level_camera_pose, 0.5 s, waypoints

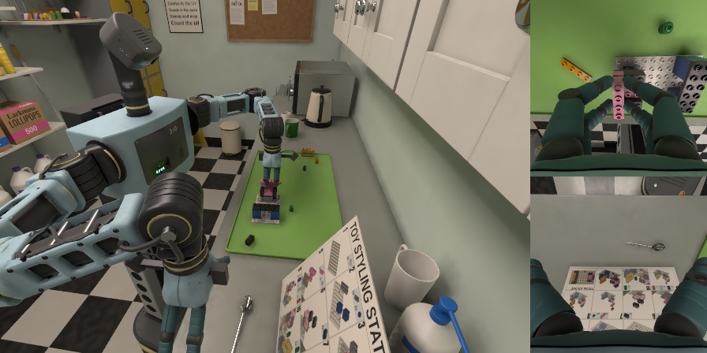R -105 414 224, 0 100 0, 12 0 99, 112, tips 19 -95 113, 19 94 113, -19 94 113, -19 -94 113. L 26 549 800, 1 100 2, -13 2 -99, 9, tips 19 12 131, 19 -14 131, -19 -12 131, -19 13 130. Base. Camera 636, 0 55 83, 100 0 0
R474603306500600500512500599112t500500500i500500500m500500500r500500500 L507637450501600502487502401009t500500500i500500500m500500500r500500500 B500500500

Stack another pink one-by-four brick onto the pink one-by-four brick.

L506639450500600502488502401000t500479489i500533480m500531481r500470482
